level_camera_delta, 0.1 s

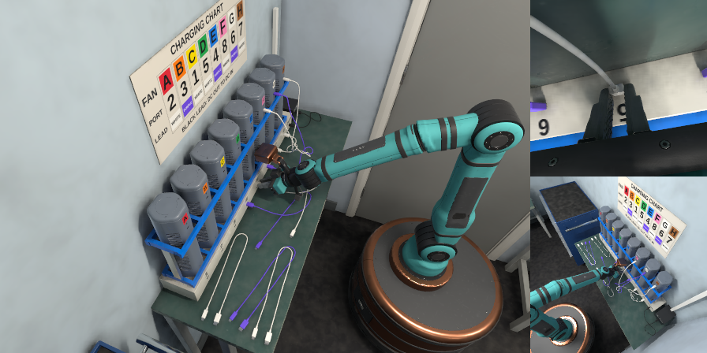R -12 1013 848, -75 59 30, -37 0 -93, 15. Camera 1833, 0 75 66, 100 0 0

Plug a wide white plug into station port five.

R501501500500500500515
